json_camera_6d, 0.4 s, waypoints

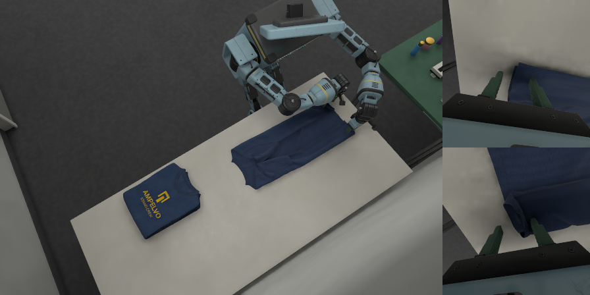R 624 -263 1777, 2 36 93, -87 47 -17, 59. L 735 -106 1713, 0 38 92, -85 48 -20, 55. Base. Camera 1623, -5 -36 -93
{"right": {"position": [0.624, -0.263, 1.777], "rotation": [0.496, 0.807, -0.321, -0.868, 0.467, -0.167], "gripper": 0.059}, "left": {"position": [0.735, -0.106, 1.713], "rotation": [0.519, 0.790, -0.327, -0.855, 0.480, -0.196], "gripper": 0.055}, "base": [0.000, 0.000, 0.000]}

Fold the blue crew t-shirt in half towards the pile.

{"right": {"position": [0.624, -0.259, 1.783], "rotation": [0.495, 0.807, -0.321, -0.869, 0.467, -0.166], "gripper": 0.059}, "left": {"position": [0.735, -0.103, 1.720], "rotation": [0.518, 0.790, -0.328, -0.855, 0.480, -0.195], "gripper": 0.055}, "base": [0.000, 0.000, 0.000]}
